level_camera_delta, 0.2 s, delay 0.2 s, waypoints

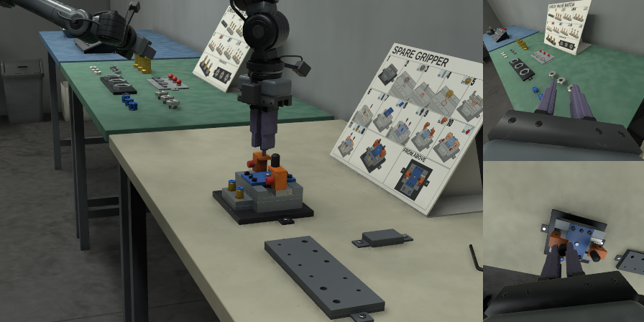R 47 337 1283, 0 100 0, 70 0 -71, 15. L -266 264 1989, 30 38 87, 85 32 -43, 29. Base. Camera 455, 0 28 96, 100 -2 0

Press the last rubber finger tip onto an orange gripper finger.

R497500499500509500485 L500500500 B500500500
